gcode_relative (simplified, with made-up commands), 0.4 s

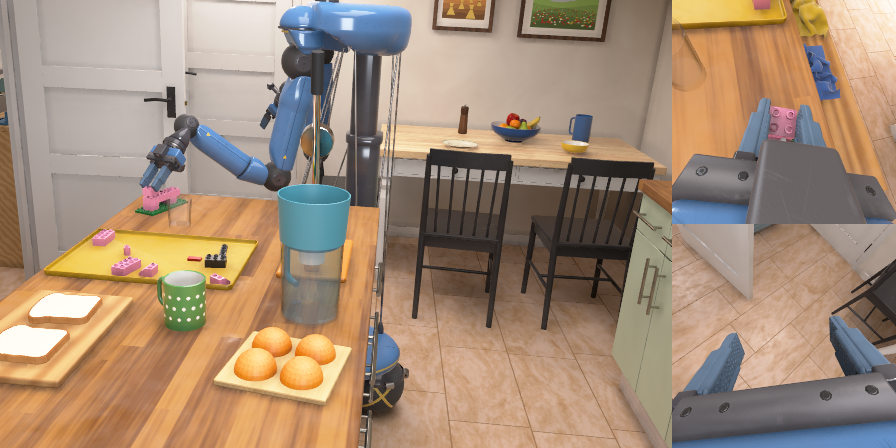R 311 -540 100, 43 -60 -67, -54 -77 34, 94. L 453 513 80, 26 73 -64, 94 -33 0, 30. Base. Camera -237 2289 599, 8 -95 -32, -99 -10 5

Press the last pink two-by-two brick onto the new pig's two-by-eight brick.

T2 G91 G1 X0.1 Y0.0 Z-7.3 A-0.3 B0.1 C-0.3 S0.0
